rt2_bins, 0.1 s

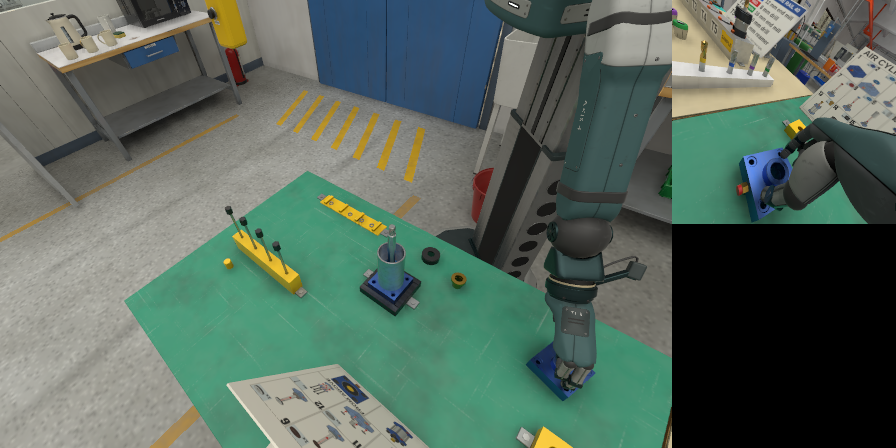R 175 637 45, -14 6 -99, 40 92 0, 30, tips 15 16 125, 16 78 126, 6 44 74. Base. Camera 514 822 645, 5 -69 -72, -99 4 -11

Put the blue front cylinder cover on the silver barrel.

0 128 128 128 128 128 128 178 128 130 128 128 126 128 128 128 128 128 128 128
